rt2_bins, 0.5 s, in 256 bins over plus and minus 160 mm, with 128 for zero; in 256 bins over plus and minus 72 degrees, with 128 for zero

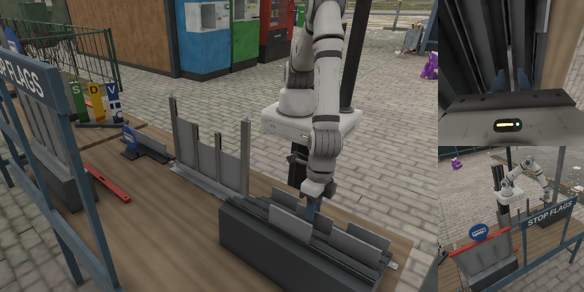R 485 299 859, 1 1 -100, -100 1 -1, 28. Base. Camera 1111 521 1415, -64 -60 -48, -67 74 -3

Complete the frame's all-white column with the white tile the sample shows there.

0 128 128 128 128 128 128 253 128 128 128
